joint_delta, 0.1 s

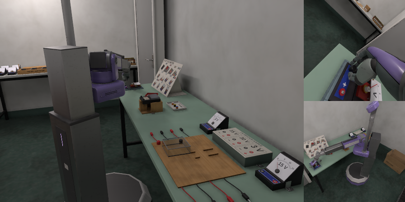R joints -40 78 267 16 -45 -28, 661 568 44, 1 -2 -100, 51 86 -1, 24, tips 14 28 122, 24 67 123, 6 67 123, -8 30 73, -17 31 64. Torso joints 696. Base. Camera -778 -1274 606, 67 68 -31, 71 -71 -4

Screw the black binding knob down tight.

R530504530663388182493t501505500i499497500m500496500r499501505l500501506 B500500500
